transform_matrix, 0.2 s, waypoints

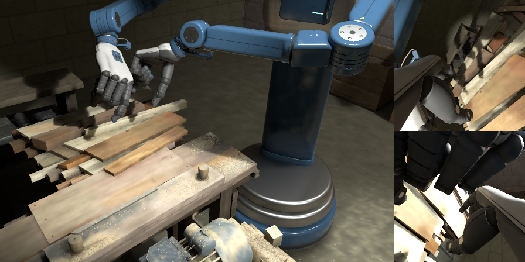R 741 -492 217, 47 -23 -85, 37 93 -5, 62, tips 21 10 177, 21 123 178, 9 62 105, -14 57 94, -30 56 85. L 596 -434 215, 46 -23 -86, 37 93 -5, 62, tips 21 -10 177, 22 -123 178, 9 -62 105, -14 -57 94, -30 -55 85. Camera 1537 146 771, -78 -32 -54, -39 92 2
right matrix: -0.804 0.369 0.466 0.741 0.293 0.928 -0.229 -0.492 -0.517 -0.047 -0.855 0.217; gripper: 0.062; thumb: 0.021 0.010 0.177; index: 0.021 0.123 0.178; middle: 0.009 0.062 0.105; ring: -0.014 0.057 0.094; little: -0.030 0.056 0.085
left matrix: -0.808 0.368 0.461 0.596 0.294 0.929 -0.227 -0.434 -0.511 -0.048 -0.858 0.215; gripper: 0.062; thumb: 0.021 -0.010 0.177; index: 0.022 -0.123 0.178; middle: 0.009 -0.062 0.105; ring: -0.014 -0.057 0.094; little: -0.030 -0.055 0.085

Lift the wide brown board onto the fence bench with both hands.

right matrix: -0.803 0.369 0.467 0.741 0.293 0.928 -0.229 -0.492 -0.518 -0.047 -0.854 0.193; thumb: 0.021 0.009 0.177; little: -0.030 0.056 0.084
left matrix: -0.808 0.368 0.460 0.595 0.294 0.928 -0.227 -0.434 -0.511 -0.048 -0.858 0.193; thumb: 0.021 -0.009 0.177; index: 0.021 -0.124 0.178; middle: 0.009 -0.062 0.106
